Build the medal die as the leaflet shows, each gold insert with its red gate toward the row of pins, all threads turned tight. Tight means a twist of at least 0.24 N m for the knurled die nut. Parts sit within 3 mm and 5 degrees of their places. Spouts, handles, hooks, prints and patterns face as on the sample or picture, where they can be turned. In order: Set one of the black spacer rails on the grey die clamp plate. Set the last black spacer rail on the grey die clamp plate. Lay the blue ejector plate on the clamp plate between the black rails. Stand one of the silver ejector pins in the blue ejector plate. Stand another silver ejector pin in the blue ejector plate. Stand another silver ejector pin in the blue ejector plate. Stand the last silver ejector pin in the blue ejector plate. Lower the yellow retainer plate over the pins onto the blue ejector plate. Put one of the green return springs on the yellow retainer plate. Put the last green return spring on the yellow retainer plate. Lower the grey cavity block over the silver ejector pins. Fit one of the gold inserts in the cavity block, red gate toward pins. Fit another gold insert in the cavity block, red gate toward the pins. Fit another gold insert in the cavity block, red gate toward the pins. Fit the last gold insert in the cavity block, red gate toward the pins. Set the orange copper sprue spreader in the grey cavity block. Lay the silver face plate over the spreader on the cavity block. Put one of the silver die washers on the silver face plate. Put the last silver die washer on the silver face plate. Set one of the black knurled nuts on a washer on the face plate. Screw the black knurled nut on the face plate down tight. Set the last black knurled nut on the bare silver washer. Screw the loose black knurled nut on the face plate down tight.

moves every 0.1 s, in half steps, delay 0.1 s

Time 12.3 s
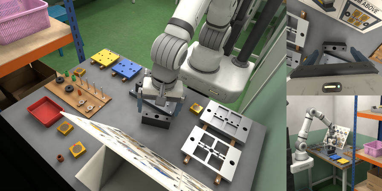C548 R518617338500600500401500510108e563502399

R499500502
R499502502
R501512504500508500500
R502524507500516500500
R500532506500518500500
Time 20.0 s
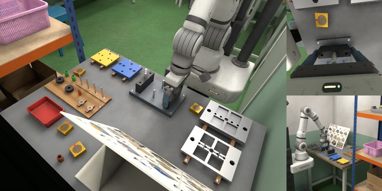C548 R535625364499600500441499419108e573496414

R501482502
R499464502
R497454505
R489456510
R472472528
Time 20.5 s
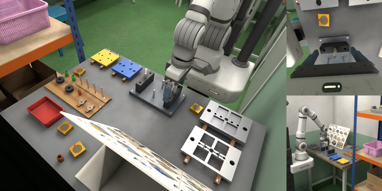C548 R535617365499600500441499419108e576495419

R452488547
R436498562
R428502570
R424502575
R422502577
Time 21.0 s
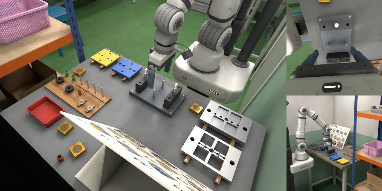C548 R520615380499600499441499419108e576495423

R422502577
R423502575
R423502575
R424504575
R433510567502498501500
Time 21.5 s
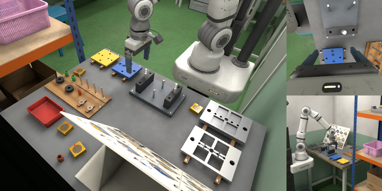C548 R499615401499600499441499419108e568496424

R445518554
R465528532
R484534514
R495524505
hold
